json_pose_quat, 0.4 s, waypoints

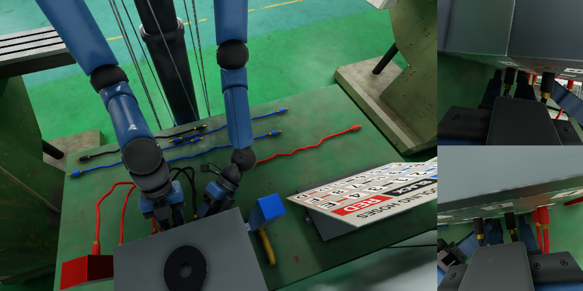R 620 -98 124, 50 1 -86, 1 -100 0, 30. L 620 -35 60, 51 -74 -44, 0 -50 86, 29. Base. Camera 727 11 667, -49 11 -87, 28 96 -4
{"right": {"position": [0.620, -0.098, 0.124], "rotation": [0.003, -0.965, -0.005, -0.261], "gripper": 0.030}, "left": {"position": [0.620, -0.035, 0.060], "rotation": [0.480, 0.837, 0.133, 0.227], "gripper": 0.029}, "base": [0.000, 0.000, 0.000]}

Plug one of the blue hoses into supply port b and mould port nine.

{"right": {"position": [0.612, -0.099, 0.135], "rotation": [0.002, -0.965, -0.003, -0.261], "gripper": 0.029}, "left": {"position": [0.612, -0.024, 0.065], "rotation": [0.477, 0.838, 0.135, 0.228]}}
